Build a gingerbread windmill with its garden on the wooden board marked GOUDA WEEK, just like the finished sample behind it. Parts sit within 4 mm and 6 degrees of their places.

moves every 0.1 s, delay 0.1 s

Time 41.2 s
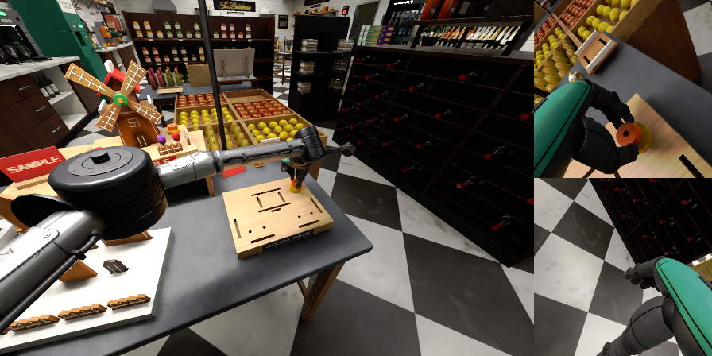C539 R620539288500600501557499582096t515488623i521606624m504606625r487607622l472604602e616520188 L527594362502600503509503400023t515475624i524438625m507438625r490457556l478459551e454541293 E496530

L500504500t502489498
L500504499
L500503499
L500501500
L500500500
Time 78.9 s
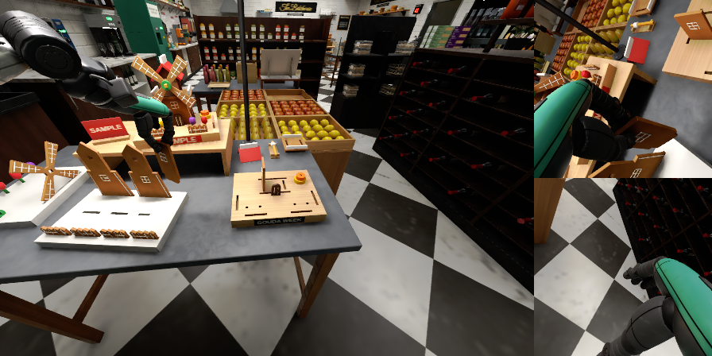C539 R620539288501600501557499582096t515488623i521606624m504606625r487607622l472604602e616520188 L443551345484598511451501413002t515462625i524445626m506445626r490457556l478458551e385529259 E496530

L559483518501523499500e533490536
L560485519501523499500
L560486519501522499500
L560490519501521499500
L560494520501521499500t501485495
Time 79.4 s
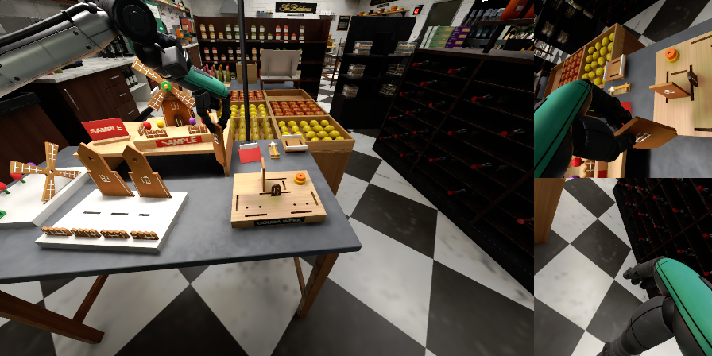C539 R620539288501600501557499582096t515488623i521606624m504606625r487607622l472604602e616520188 L474543355491598517420503440002t515462625i524445626m506445626r490457556l478458551e404525278 E496530

L559502519501520499500e552498525
L558511518501519499500
L553523515501518499500
L546536512501516499500
L535544509501514500500
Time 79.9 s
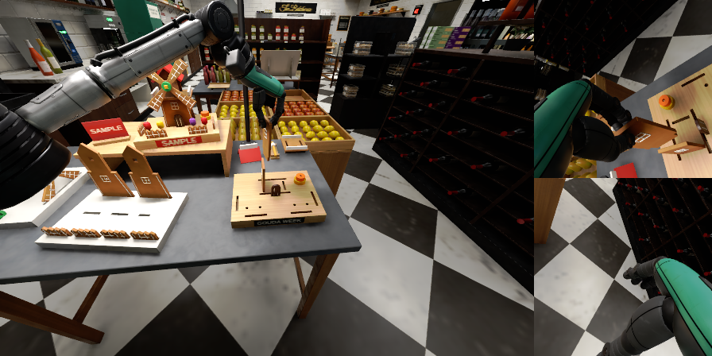C539 R620539288501600501557499582096t515488623i521606624m504606625r487607622l472604602e616520188 L505547364499598519404504473002t515462625i524446626m506445626r490457556l478458551e431526291 E496530

L525546506501511500500
L515543504501508499500
L508537502501505499500e505517501
L504528500
L501519500
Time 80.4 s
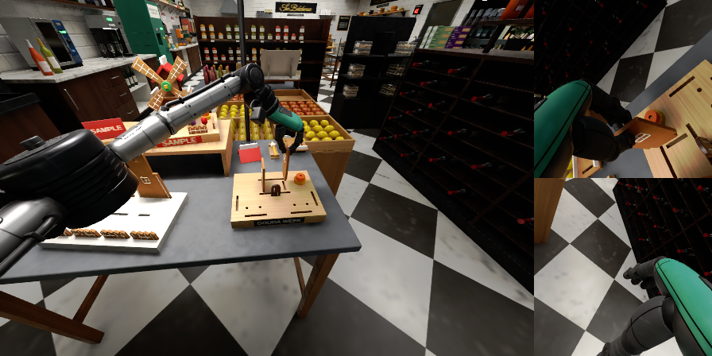C539 R620539288501600501557499582096t515488623i521606624m504606625r487607622l472604602e616520188 L518569367503598520401505491002t515462625i524446626m506445626r490457556l478458551e444537293 E496530

L500509500
hold
L500500499
hold
hold
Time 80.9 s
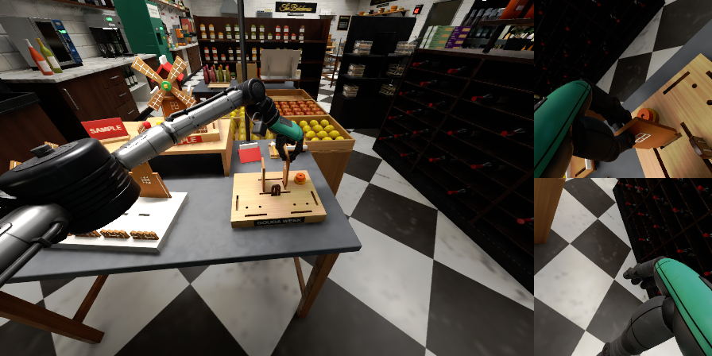C539 R620539288500600501557499582096t515488623i521606624m504606625r487607622l472604602e616520188 L519574368503598520401505491002t515462625i524446626m506445626r490457556l478458551e443539293 E496530

L499501500499499499500
L499504499499497499500
L499505499
L499504499
L500503500
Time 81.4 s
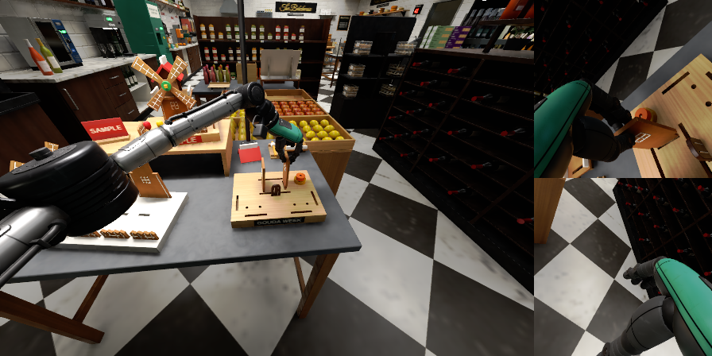C539 R620539288500600501557499582096t515488623i521606624m504606625r487607622l472604602e616520188 L518575367504598519401506489002t515462625i524446626m506445626r490457556l478458551e442540293 E496530

L500504500
L500504500
L500504500
L500504500
L500505499
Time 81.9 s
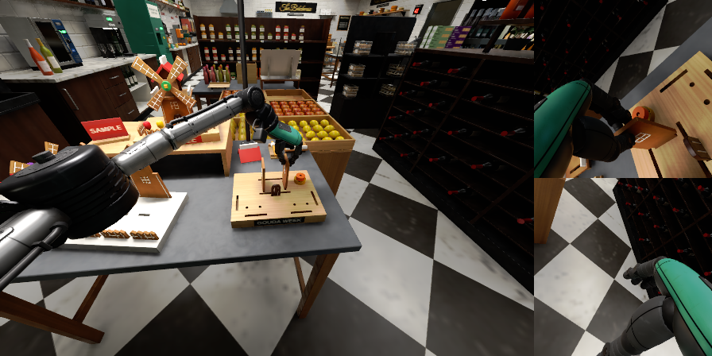C539 R620539288500600501557499582096t515488623i521606624m504606625r487607622l472604602e616520188 L518578367504598519401506489002t515462625i524446626m506445626r490457556l478458551e442541293 E496530

L500505499
L500504500
L500504500
L500504499
hold
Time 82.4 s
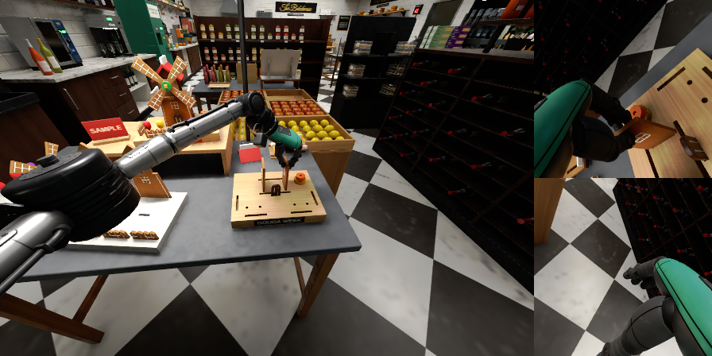C539 R620539288500600501557499582096t515488623i521606624m504606625r487607622l472604602e616520188 L518580367503598519401506489002t515462625i524446626m506445626r490457556l478458551e442543293 E496530

L500499500
hold
hold
hold
hold
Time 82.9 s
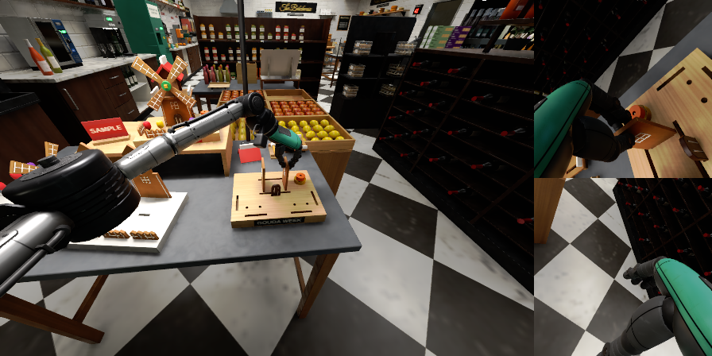C539 R620539288500600501557499582096t515488623i521606624m504606625r487607622l472604602e616520188 L518580367503598519401506489002t514462625i523446626m506445626r490457556l478458551e442543293 E496530

hold
Lt502488496i499506497m500505497
L500500500t501496499i500502499m500502499
Lt500501500i500499500m500499500
Lt500501500m500499500
Lt500502500i499498500m500498500
Lt500502500i500498500m500498500
Lt500505500i500494500m500495500r500501501l500501501
Lt500504500r500500503l500501504
Lr500501504l500501503
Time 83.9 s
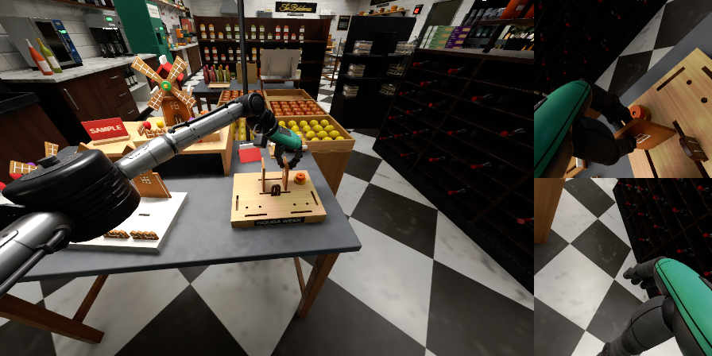C539 R620539288500600501557499582096t515488623i521606624m504606625r487607622l472604602e616520188 L519580367503598519401506489013t514468625i524440626m506440626r490458557l478459552e442543293 E496530

Lt501500500r500503504l501501505
Lr500502505l501501504
Lr500500504l501501504
Lr500499503l500500502
Lr500500502l500500501
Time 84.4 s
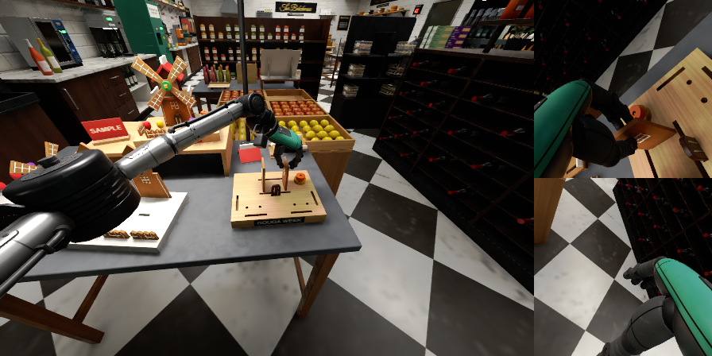C539 R620539288500600501557499582096t515488623i521606624m504606625r487607622l472604602e616520188 L519580367503598519401506489016t515468625i524438626m506438626r490460563l479461558e442543293 E496530

Ll500500501
Lr500501501
hold
L500498500t500501500i500499500m500499500
L500490500t500507500i500493500m500493500
L498480500t500509500i500491500m500491500
L492472499499498500500
L484469499499495500500
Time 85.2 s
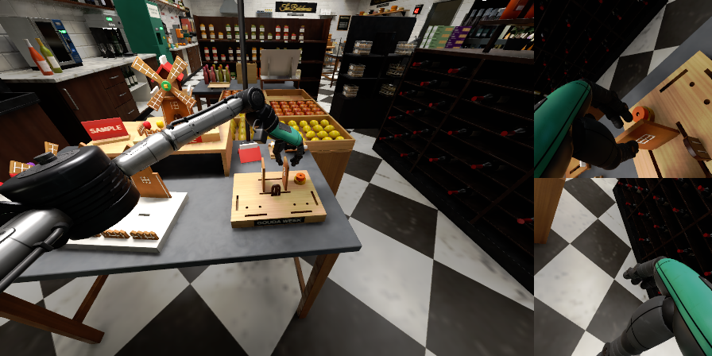C539 R620539288500600501557499582096t515488623i521606624m504606625r487607622l472604602e616520188 L518576367503598519401506489027t515474625i524432626m506432626r490460566l479461560e442541293 E496530

L470470499499491500500
L456473499498488500500
L446477498497485500500e456489490
L442480497497483500500e454489486
L440482496497482500500e455491483
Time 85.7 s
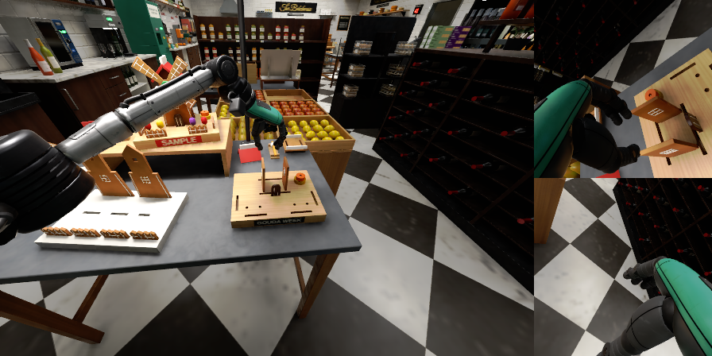C539 R620539288500600501557499582096t515488623i521606624m504606625r487607622l472604602e616520188 L501562367500599517404505471034t515477625i524429626m506429626r490460566l479461560e427535290 E496530

L440484496497482500500e459493481
L440485496497481499500e462494479
L439485496497480499500e466494479
L439486495497479499500e468494477
L439487495497479499500e472494478
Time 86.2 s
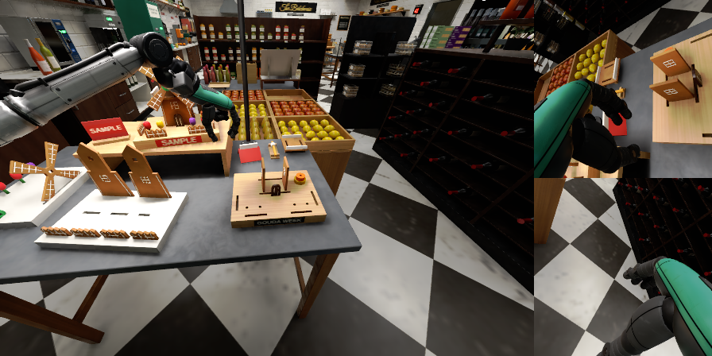C539 R620539288500600501557499582096t515488623i521606624m504606625r487607622l472604602e616520188 L472554364497599512418505444034t515477625i524429626m506429626r490460566l479461560e405532280 E496530

L438487495497479499500e475495478
L438489495497479498500e477496478
L438491495497479498500e479497477
L438494495497480498500e482498479
L438496495498481498500e484499480
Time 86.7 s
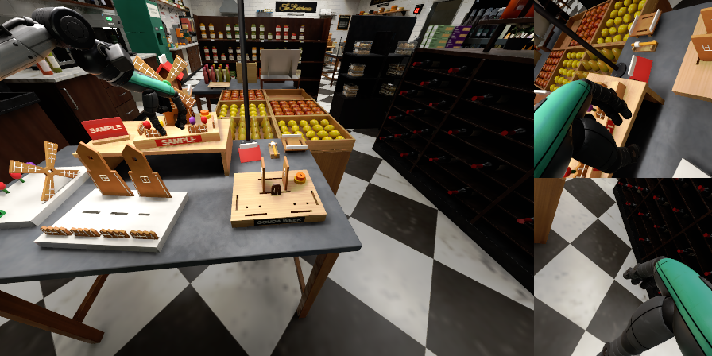C539 R620539288500600501557499582096t515488623i521606624m504606625r487607622l472604602e616520188 L440548361497600506445503417034t515477625i524429626m506429626r490460566l479461560e392529268 E496530

L437500495498482499500e486501481
L437502495499483499500e487502481
L438504495499484498500e489502483
L442506495499487499500
L448506495499489499500
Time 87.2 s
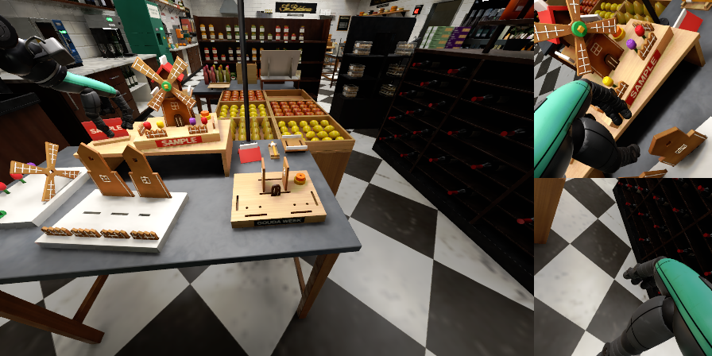C539 R620539288500600501557499582096t515488623i521606624m504606625r487607622l472604602e616520188 L404548359500600502478502402034t515477625i524429626m506429626r490460566l479461560e384530258 E496530

L457506496499491499500
L465506497500493500500
L475505498500495500500
L483504499500496500500
L492502500
